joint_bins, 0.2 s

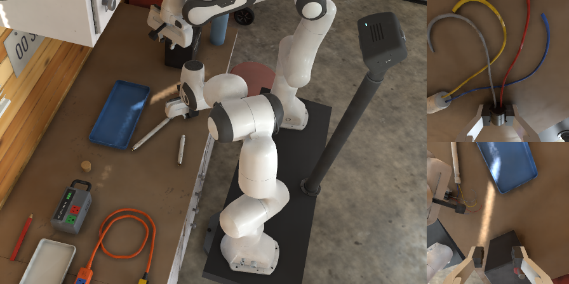R joints 20 -9 -5 123 10 59 -58, 565 -200 226, 8 19 -98, 93 -37 0, 38. L joints 35 12 14 129 -5 40 -175, 411 -53 14, 0 0 -100, -75 -67 0, 18. Camera 133 1046 1395, 8 -58 -81, -95 -28 11

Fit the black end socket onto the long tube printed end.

128 128 128 128 128 128 128 120 127 122 129 127 131 135 127 1
